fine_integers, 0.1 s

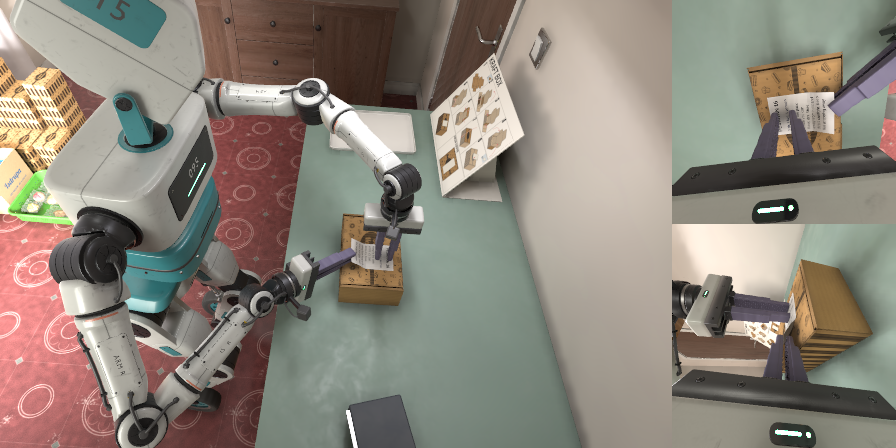R 490 -1 102, 69 70 -18, -13 -13 -98, 6. L 578 25 95, 1 0 -100, -100 -9 -1, 20. Base. Camera 497 -558 927, -5 62 -78, 99 15 5
49020,-71,10209,-16533,6789,-5622,556,57758,2507,9450,-23239,21131,-116,2017,0,0,0

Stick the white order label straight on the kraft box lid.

49084,-81,10182,-16490,6765,-5667,754,57677,2513,8998,-23225,21146,-70,2035,14,5,3
